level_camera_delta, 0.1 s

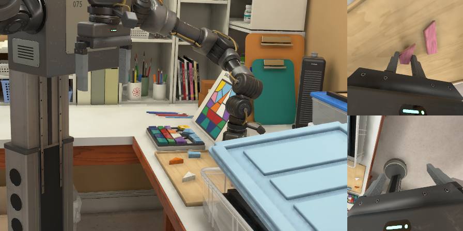R -134 205 1038, 0 100 0, -59 0 -81, 110. L 245 617 1716, 0 100 0, -40 0 -92, 32. Base. Camera 673, 1 25 97, 100 -5 0

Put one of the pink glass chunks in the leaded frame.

R500500500 L492478521500505500468 B500500500
